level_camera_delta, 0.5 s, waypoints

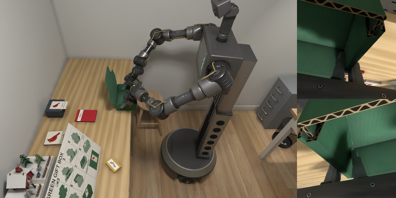R -152 1128 1245, -58 82 -4, 4 -2 -100, 21. L -142 1126 1030, -58 82 -3, 5 0 -100, 9. Base. Camera 1976, 4 71 70, 100 -5 0

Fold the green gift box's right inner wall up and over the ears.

R499498506509500500489 L500501501500501499496 B500500500
